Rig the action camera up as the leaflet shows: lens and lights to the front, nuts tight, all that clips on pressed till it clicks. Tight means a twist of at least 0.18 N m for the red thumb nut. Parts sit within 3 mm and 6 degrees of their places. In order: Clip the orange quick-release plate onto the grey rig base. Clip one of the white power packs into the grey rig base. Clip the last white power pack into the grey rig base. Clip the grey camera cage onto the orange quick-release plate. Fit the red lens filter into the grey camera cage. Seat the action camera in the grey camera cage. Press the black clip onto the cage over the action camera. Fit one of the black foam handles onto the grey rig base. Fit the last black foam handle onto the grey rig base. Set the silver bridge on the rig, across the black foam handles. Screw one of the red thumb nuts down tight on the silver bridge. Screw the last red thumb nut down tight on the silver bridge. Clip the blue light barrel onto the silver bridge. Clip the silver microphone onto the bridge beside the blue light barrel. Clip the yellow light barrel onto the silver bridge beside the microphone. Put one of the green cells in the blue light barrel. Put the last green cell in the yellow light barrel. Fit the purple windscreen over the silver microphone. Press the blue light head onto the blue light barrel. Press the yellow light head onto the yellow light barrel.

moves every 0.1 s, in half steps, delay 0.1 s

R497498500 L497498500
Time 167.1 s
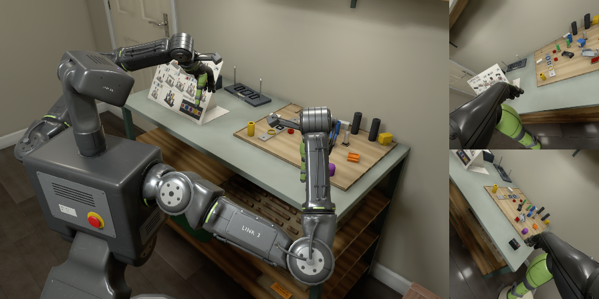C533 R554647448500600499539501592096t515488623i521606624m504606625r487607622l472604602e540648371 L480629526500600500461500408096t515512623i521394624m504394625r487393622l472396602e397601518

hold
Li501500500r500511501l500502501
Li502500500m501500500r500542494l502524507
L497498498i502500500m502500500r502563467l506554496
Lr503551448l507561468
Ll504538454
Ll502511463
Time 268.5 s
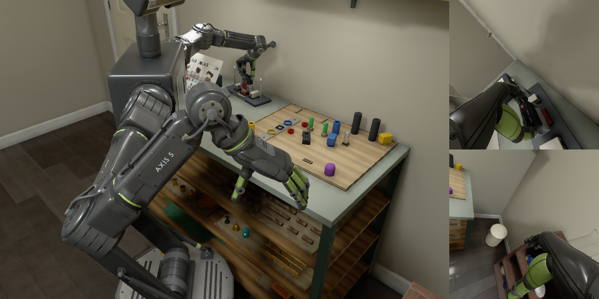C533 R517612378499600500600501499096t515488623i521606624m504606625r487607622l472604602e440614362 L525673683502600505556503417053t516490625i524422625m506422625r490457556l478458551e472606625

L498508497
L498506497t501470494i499512498
L495506496497500502500t501469494m500514496
L498502501494500509500
L504500502490500514500
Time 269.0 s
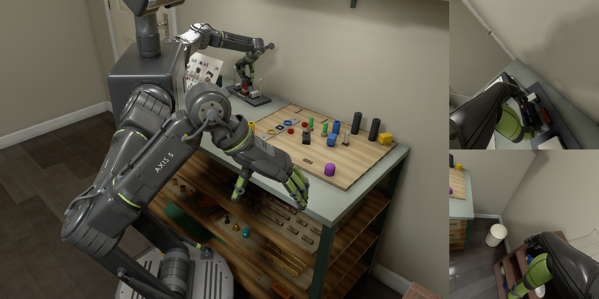C533 R517612378499600500600501499096t515488623i521606624m504606625r487607622l472604602e440614362 L524675682503600505556503417053t516490625i524422625m506422625r490457556l478458551e470606626

L507500503489500516500
L507500503491500515500
L506502501494500509500t500471495i499513498
L500504500
Lt500472495
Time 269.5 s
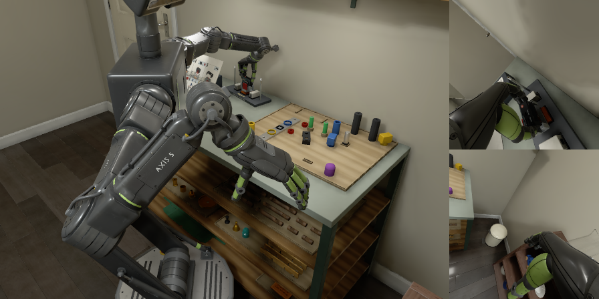C533 R517612378499600500600501499096t515488623i521606624m504606625r487607622l472604602e440614362 L525676683492600497556502417053t516490625i524421625m507422625r490457556l478458551e480609622

hold
Lt500473495i499512498
L500496500
hold
hold
L499506498
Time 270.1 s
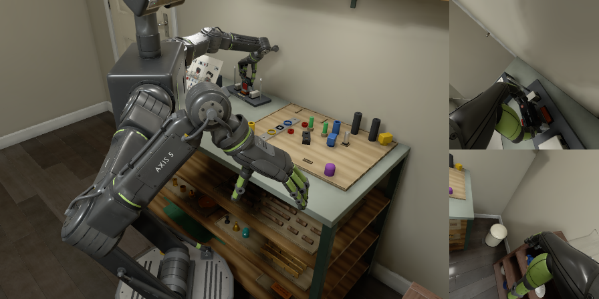C533 R517612378499600500600501499096t515488623i521606624m504606625r487607622l472604602e440614362 L525677683492600497556502417053t516490624i524422625m507422625r490457556l478458551e481609622

L499514498
L500518500501502502500
L500518500
L499510498502500499500
hold
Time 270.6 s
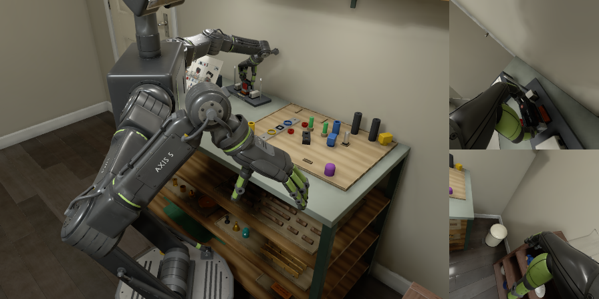C533 R517612378499600500600501499096t515488623i521606624m504606625r487607622l472604602e440614362 L525680683491600498555503417053t516490624i524422625m506422625r490457556l478458551e482611621

Lt501471495
hold
L500502500
L500488500
L503474501
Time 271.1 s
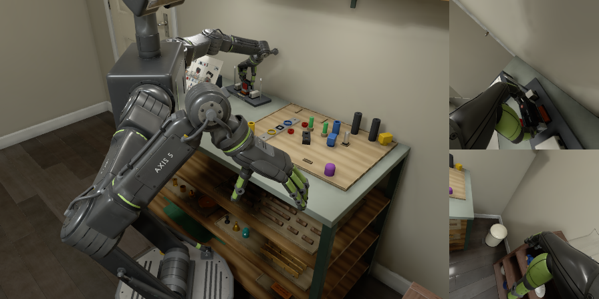C533 R517612378499600500600501499096t515488623i521606624m504606625r487607622l472604602e440614362 L525680683492600498556503417053t516490624i524422625m507422625r490457556l478458551e481611622

L501466502
L500466500498500501500
L499466498
L499472498
L498482501
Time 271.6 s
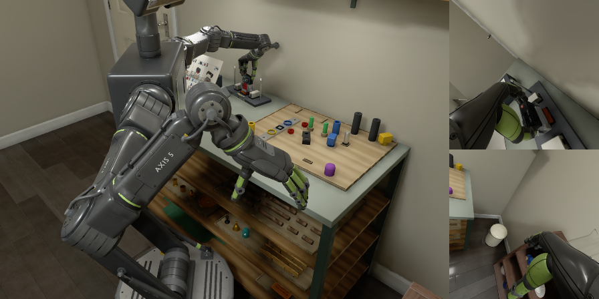C533 R517612378499600500600501499096t515488623i521606624m504606625r487607622l472604602e440614362 L525672683491600497556503417053t515490624i524422625m507422625r490457556l478458551e480608623

hold
hold
L501498497
L499498498502500499500
L495504496506500491500
L491510494513500483500t502472496
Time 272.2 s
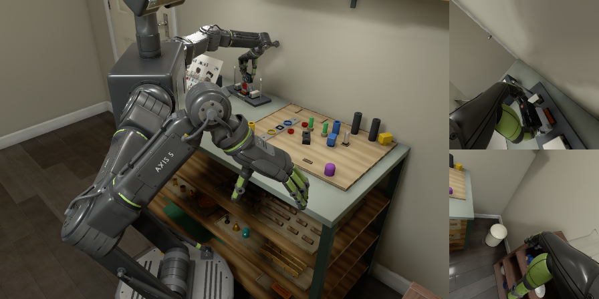C533 R517612378499600500600501499096t515488623i521606624m504606625r487607622l472604602e440614362 L526671683491600498556503417053t515490624i524422625m507422625r490457556l478458551e480608623

L489510493514500481500
L491508494511500484500
L495508496
L499508498501500497500
L498506497t501470494i499512498
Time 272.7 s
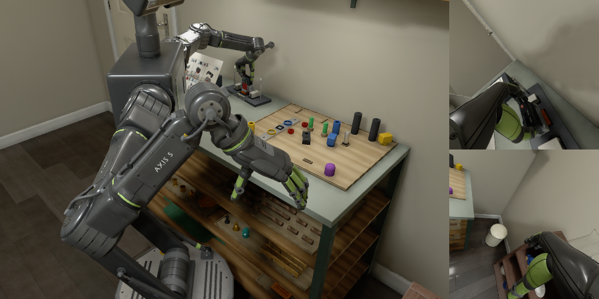C533 R517612378499600500600501499096t515488623i521606624m504606625r487607622l472604602e440614362 L524674682505600507556503417053t516490624i524422625m507422624r490457556l478458551e469607626

L497506495497500502500t502468494i499513498m499515496
L499506498494500509500
L504508502490500514500t502467493i498513498
L508508505486500516500t502468494e551504484
L507510503486500516500
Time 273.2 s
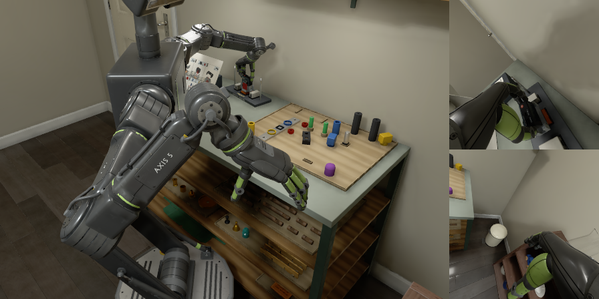C533 R517612378499600500600501499096t515488623i521606624m504606625r487607622l472604602e440614362 L524675682500600505556504417053t516490624i524422625m507422624r490457556l478458551e472607625

L504512502490500511500t501469495
L501508502
Lt501471495i499512498m500514496
Lt501472496i499512499m500514497
Li499511499
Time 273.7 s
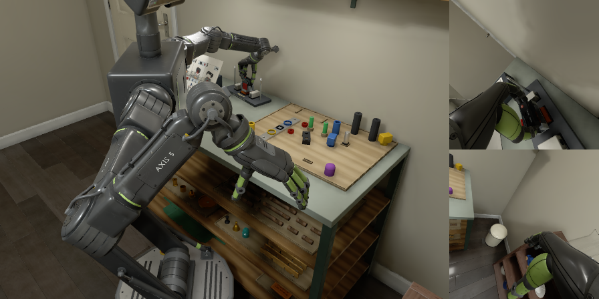C533 R517612378499600500600501499096t515488623i521606624m504606625r487607622l472604602e440614362 L525677683492600498555503417053t516490624i523422625m506422624r490457556l478458551e481609622

Lt500473496
hold
L498506501
L498514501502498499500
L499518498
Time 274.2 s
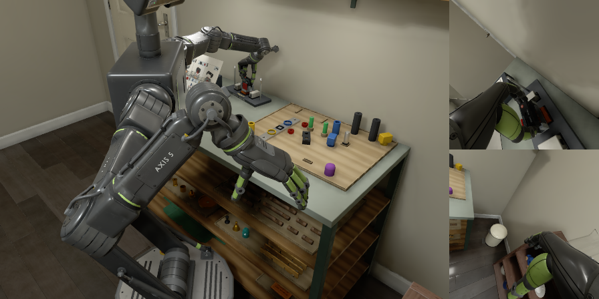C533 R517612378499600500600501499096t515488623i521606624m504606625r487607622l472604602e440614362 L525678683492600498555503417053t516490625i523421626m506422625r490457556l478458551e481609622

L500516500t501472495i499512498
L500508500
Lt502471495i499513498m499515496
Lt502469494i499514498m499517495
hold
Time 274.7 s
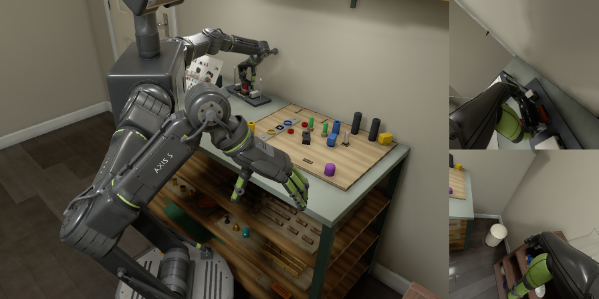C533 R517612378499600500600501499096t515488623i521606624m504606625r487607622l472604602e440614362 L525680683493600498556503417053t515490624i523421625m506421625r490457556l478458551e482610622

L500502500
L500488500
L500474500t502470495
L500466500m500516496
L498466501t502471495i499513498
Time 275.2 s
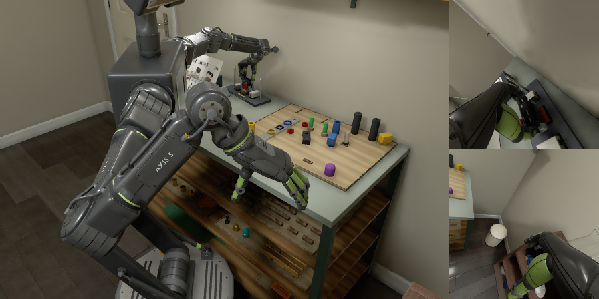C533 R517612378499600500600501499096t515488623i521606624m504606625r487607622l472604602e440614362 L525676683492600498556503417053t515490624i523421625m506422625r490457556l478458551e481609622

L498468501500502500500t502472495m500515496
L497472499t502473496i499512498
L499482498m500514496
Lt501474496
hold
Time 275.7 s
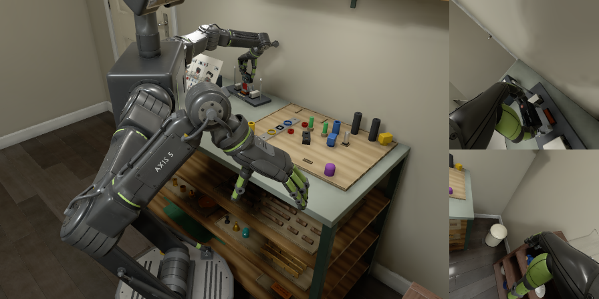C533 R517612378499600500600501499096t515488623i521606624m504606625r487607622l472604602e440614362 L525671683492600498555503417053t516490625i523422625m506422625r490457556l478458551e479607623

hold
L495504496503500493500t501471495m500515496
L491510494508500486500
L491510494511500484500
L492508495509500485500
L495508496
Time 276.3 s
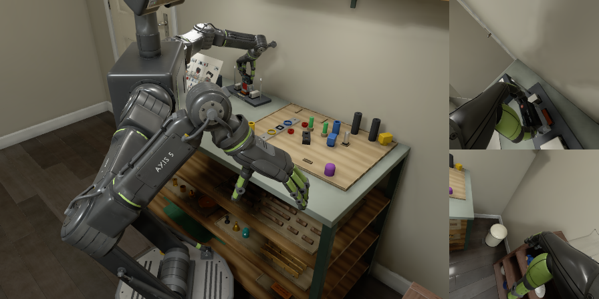C533 R517612378499600500600501499096t515488623i521606624m504606625r487607622l472604602e440614362 L525673683500600504556503417053t516490624i523422625m507422625r490457556l478458551e472606625

L499508498
L498508497
L497506495498498501500t501472495
L499506498493498507500
L504508502487500513500
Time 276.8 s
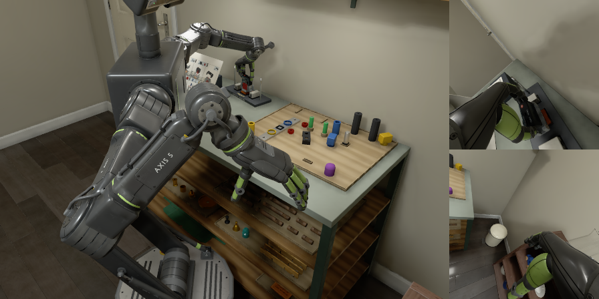C533 R517612378499600500600501499096t515488623i521606624m504606625r487607622l472604602e440614362 L524674682504600506556503417053t516490624i524422625m507422625r490457556l478458551e470606626

L508510505486500516500
L507510503488500515500
L504512500492500510500
L502514499t501469495
hold
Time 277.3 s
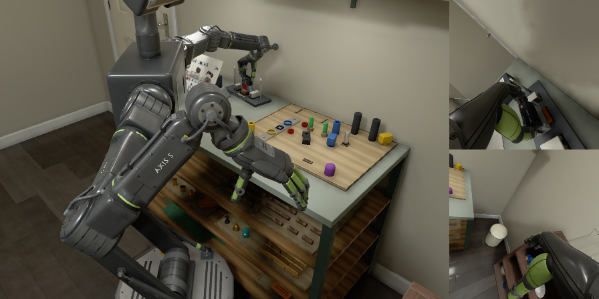C533 R517612378499600500600501499096t515488623i521606624m504606625r487607622l472604602e440614362 L525675683492600498556503417053t516491624i523422625m507423624r490457556l478458551e480609622

L500512500
hold
hold
L501496502496502500500t501467494i500512499
L501482502m499515497
L499478503494500499500i499513498m499516496
